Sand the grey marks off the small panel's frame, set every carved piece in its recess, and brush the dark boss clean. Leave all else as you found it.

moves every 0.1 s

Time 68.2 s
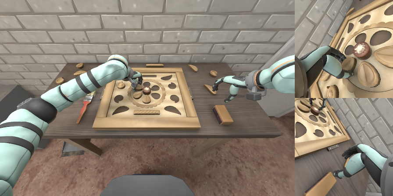C552 R575587320500600500466500594052t512507605i517571605m503572605e629532242 L484606350500600500452500412035t513488605i518439605m503441605e411575290 E500540

L498499500
hold
L498499500
L498499500
hold
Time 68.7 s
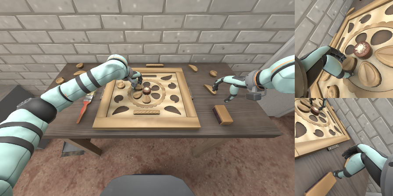C552 R575587320500600500466500594052t512507605i517571605m503572605e629532242 L483606351500600500452500412035t514488605i518439605m503442605e411575290 E500540

Lt500488499
Lt500486498i499507499
L499499499t500485497i499508498m500505498
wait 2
Lt500493499i500504499m500503499
L499498499t500500501i500500501m501500500
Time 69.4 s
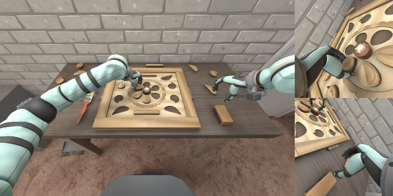C552 R575587320500600500466500594052t512507605i517571605m503572605e629532242 L483606351500600500452500412035t514488604i518439605m503442604e411575290 E500540

L499497499t500501500i500499500m500499500
L499496499t500501500i500498500m500498500
L499495499t500501500i500498500m500497500
L499493499t500502500i500497500m500497500
L497489499500499500500t500507500i500491500m500489501
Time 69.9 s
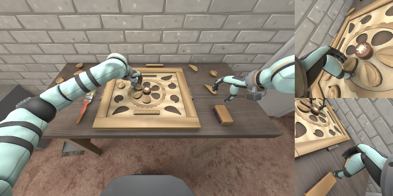C552 R575587320500600500466500594052t512507605i517571605m503572605e630532242 L483604351500600500452500412041t514490605i518436605m503438605e411574290 E500540

L492484500500497500500t499512500i500486500m500484501
L482481502500493499500i500487500m500485500
L471480505500489499500t499505500
L458482508500484500500m500496500
L447486510500479501500
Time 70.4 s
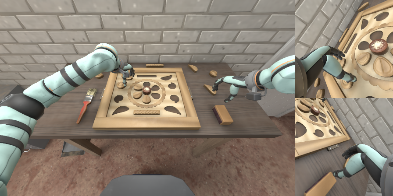C552 R575587320500600500466500594052t512507605i517571605m503572605e629532242 L471595353500600500468500405068t513501605i518421606m503421605e404568289 E500540

L440490511500476500500
L435493513500474500500
L433496513500473500500
L433498513500473500500
L434499513500473501500
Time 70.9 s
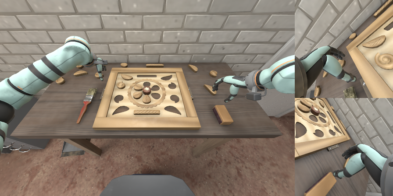C552 R575587320500600500466500594052t512507605i517571605m503572605e630532242 L435593361501600500517500401068t513501605i518421605m503421606e391562281 E500540

L434499513500473501500
L434500514500473501500
L434500514500473501500
L439501512500475501500
L445502510500477501500
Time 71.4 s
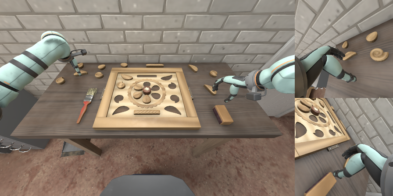C552 R575587320500600500466500594052t512507605i517571605m503572605e630532242 L399593368501600499563499423068t513501605i518421605m503421606e389559279 E500540

L456503509501481501500
L467503506501486501500
L478503503500491501500
L489502502500495501500
L496501500
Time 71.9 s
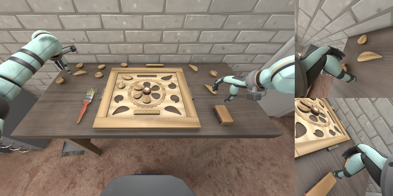C552 R575587320500600500466500594052t512507605i517571605m503572605e630532242 L382595371501600500580499440068t513501605i518421605m503421606e392559283 E500540

L499500499
L500500499
hold
hold
hold
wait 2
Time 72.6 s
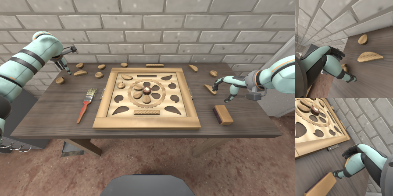C552 R575587320500600500466500594052t512507605i517571605m503572605e630532242 L382596372500600500580500440068t513501605i518421605m503421606e392559283 E500540

L501498498
hold
hold
hold
B504500500
B514500500
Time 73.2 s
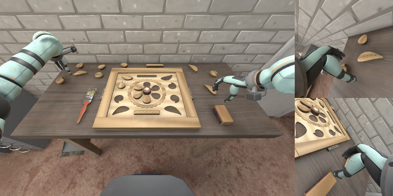C552 R575587320500600500466500594052t512507605i517571605m503572605e630532243 L382596372500600500580500440068t513501605i518421605m503421606e392559283 E500540

B528500500
B540501500
L501503505 B547501500
B548500500
B543500500
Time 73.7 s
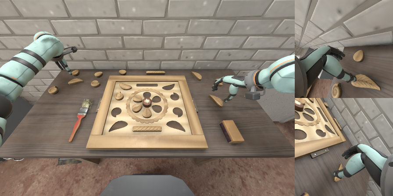C552 R575587320500600499466501594052t512507605i517571605m503572605e630533241 L382597371500600499580499440068t513501605i518421605m503421606e393559282 E500540

B534501500
B522500500
hold
hold
hold
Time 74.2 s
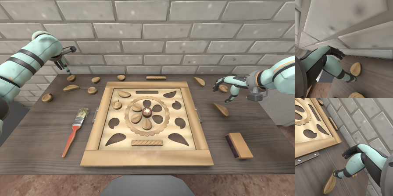C552 R575587319500600500466500594052t512507605i517571605m503572605e630531240 L382596371500600500580500440068t513501605i518421605m503421606e391559281 E500540

hold
hold
hold
hold
hold
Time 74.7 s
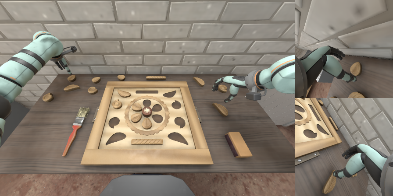C552 R575587320500600500466501594052t512507605i517571605m503572605e630532241 L382596371500600500580500440068t513501605i518421605m503421606e392559282 E500540

hold
hold
L500509499t500498500i500503500m500504500
L499519500t500497500i500504500m500505500
L499518500t500497500i500504500
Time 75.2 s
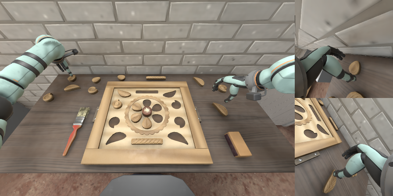C552 R575587320500600500466500594052t512507605i517571605m503572605e630532242 L382600372500600500580500440063t513499605i518423605m503424606e392561282 E500540

L499512499t500497500i500503500
L499506498t500501500i499500500
L500502498t500496500i499503500m500502499
Lt500500499i500501500m500501500
L500499499t500498500i500502500m500501500
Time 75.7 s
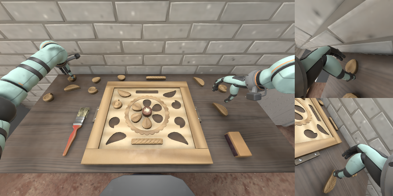C552 R575587320500600500466500594052t512507605i517571605m503572605e630532242 L382605372500600500580500440057t513496605i518427605m503427605e393563282 E500540

Lt500492500i500506500m500503500
Lt500499500i500499500m500499500
Lt500499500i500501500m500502500
L500503498500498500500t500497500i500505500m500505500
L500508498500495500500i500504500m500505500
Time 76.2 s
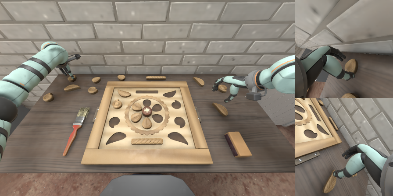C552 R575587320500600500466500594052t512507605i517571605m503572605e630532242 L381606372500600500582500442048t513492605i518431606m503430605e393563283 E500540

L500509499500495500500i500504500m500505500
L500508499500497500500t500496500i500505500m500505500
L500505498t500496500i500505500m500505500
L500503498t500496500i500505500m500505500
Lt500496500i500506500m500505500
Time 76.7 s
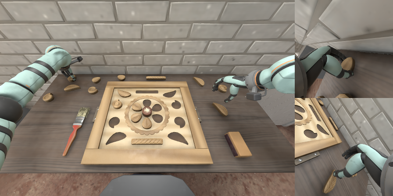C552 R575587320500600500466500594052t512507605i517571605m503572605e630532242 L381610372500600500584500446038t513487605i518437606m503437605e395565283 E500540

Lt500498500i500502500m500501500
Lt500493499i500504499m500501499
Lt500487498i500507498m500502499
Lt501485497i500509498m500504499
Lt501485497i500510498m501506499
Rt500503500i500497500m500497500 Lt501488498i500509499m501505499
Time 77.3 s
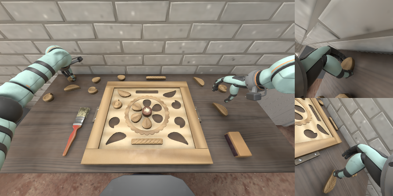C552 R575587320500600500466500594052t512507605i517571605m503572605e630532242 L381610372500600500584500445036t513486604i518438605m503437605e395565283 E500540

R497499501t500505500i500495500m500495500 L500496499
R495499504500501500500 L500492499m500505499
R491499507500502500500t500505500i500495500m500495500 L501485498
R486500510500502500500t500504500m500496500 L504478497501502500500
R481500514500502500500m500499500 L509473495500507500500
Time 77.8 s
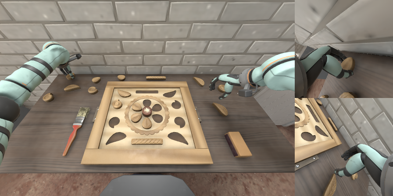C552 R570587324500600499468501595039t513513605i517565605m503565605e629537248 L382604371500600500583500444036t513486605i518438606m503438605e394563283 E500540

R478500517501503500500t500501500m500499500 L516472492500511500500
R476501520501504500500t500503500i500498500m500499500 L525476488500517500500
R475501520500504500500t501508499i500494499m500497500 L533481484500523500500t502485498i499510498
R474500521501504500500t500501500i501500500m500499500 L541487481500529499500e484497485
R474501521501504500500t500498500i500502500 L547492479499533499500e486498486
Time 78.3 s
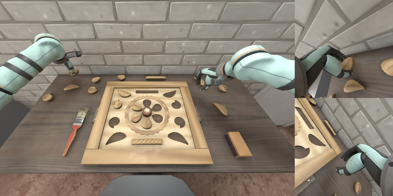C552 R557588335500600499475501597031t513519604i517561605m503563605e622546266 L398593365499600501557501418036t513486605i518438606m503438605e385560275 E500540

R474501521501504500500m500501500 L551495477499536499500
R474501521501504500500i500501500 L555498476499538499500
R475500521501504500500 L556499475499539499500
R475501521500504500500 L556499475500540499500
R474501521500504500500 L556499475500540499500
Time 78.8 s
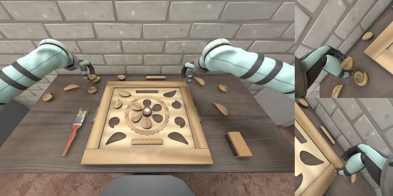C552 R543590347501600499483501598036t513515604i518564605m503564605e608551282 L428592352499600501488500401036t514486605i518438606m503438605e381562270 E500540

R474501521501504500500 L557498475499539499500
R475501521501503500500 L557499476499539499500
R475501521501503501500 L557499476499540499500
R475501520501504501500 L557498476499540499500
R476501520501504500500 L557498475499539499500
